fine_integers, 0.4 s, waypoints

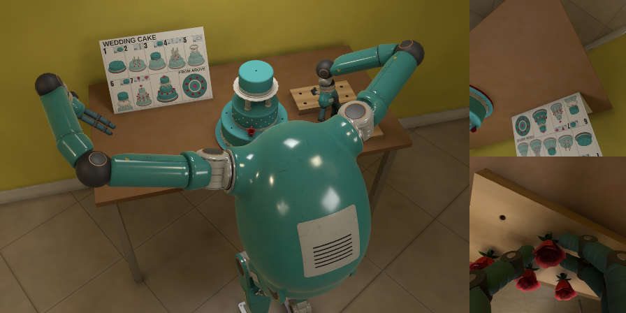R 365 -349 774, -26 -10 -96, 37 -93 -1, 23, tips 0 -21 145, 12 19 147, -12 19 146. L 449 540 1026, 25 -24 -94, 69 72 0, 126, tips 0 102 126, 12 -101 129, -12 -102 128. Base. Camera -726 485 2104, 61 -24 -76, -37 -93 0
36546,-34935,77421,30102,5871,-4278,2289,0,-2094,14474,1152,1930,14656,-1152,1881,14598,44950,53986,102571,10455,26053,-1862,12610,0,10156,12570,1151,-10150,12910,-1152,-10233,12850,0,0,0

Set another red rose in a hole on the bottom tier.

36750,-34764,79451,30101,5867,-4284,807,0,-1410,14263,1151,1256,14471,-1151,1492,14484,44929,53971,102574,10452,26052,-1860,12610,0,10190,12515,1152,-10283,12893,-1152,-10230,12855,45,-5,-1
